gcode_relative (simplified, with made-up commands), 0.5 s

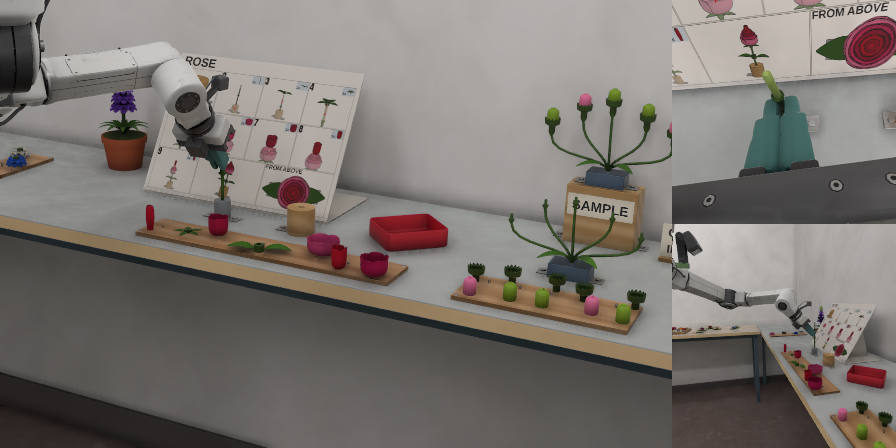R 989 -127 878, 68 -14 -72, -20 -98 0, 5. Camera -987 -633 1424, 94 13 -31, 15 -99 3

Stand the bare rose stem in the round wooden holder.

G91 G1 X-11.4 Y-39.0 Z53.6 A0.0 B0.1 C-4.7 S0.2
